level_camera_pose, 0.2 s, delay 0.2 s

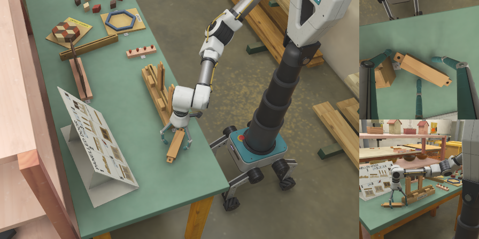R 73 1360 884, -1 100 -3, -30 -3 -95, 111, tips 0 -92 199, 41 23 200, -40 23 200. Base. Camera 1374, 5 80 59, 100 -6 0
R518840471499600497470497405111t500500500i500500500m500500500 B500500500

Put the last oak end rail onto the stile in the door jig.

R518840471499600497470497405092i487493501m512493501
